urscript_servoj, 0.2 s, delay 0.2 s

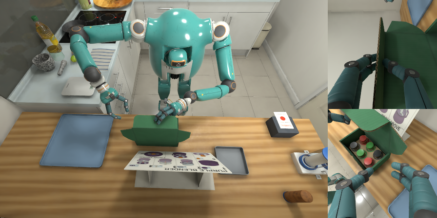R joints 62 91 -52 109 108 -49 69, 497 -288 209, 39 47 -79, 77 -64 0, 40, tips 0 -29 146, 12 28 147, -12 28 147. L joints 48 26 -47 103 -11 -23 53, 554 -92 231, 70 -71 5, 7 0 -100, 3, tips 0 8 143, 12 -12 145, -12 -11 147. Torso joints 479. Base. Camera 889 -41 882, -53 -3 -85, -4 100 -1
servoj([1.0780, 1.5890, -0.9155, 1.9064, 1.8814, -0.8581, 1.2072]) # right
rq_move(175) # right
set_thumb([0.000, -0.029, 0.146]) # right
set_index([0.012, 0.028, 0.147]) # right
set_middle([-0.012, 0.028, 0.147]) # right
servoj([0.8414, 0.4624, -0.8157, 1.8056, -0.1865, -0.4048, 0.9166]) # left
rq_move(250) # left
set_thumb([0.000, 0.008, 0.143]) # left
set_index([0.012, -0.012, 0.145]) # left
set_middle([-0.012, -0.011, 0.147]) # left
set_torso([0.479])
set_base([0.000, 0.000, 0.0000])

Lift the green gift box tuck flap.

servoj([1.0779, 1.5880, -0.9162, 1.9062, 1.8807, -0.8582, 1.2078]) # right
servoj([0.9996, 0.6108, -0.8591, 2.0222, 0.1694, -0.7372, 1.0366]) # left
rq_move(172) # left
set_thumb([0.000, 0.032, 0.145]) # left
set_index([0.012, -0.032, 0.147]) # left
set_middle([-0.012, -0.028, 0.147]) # left
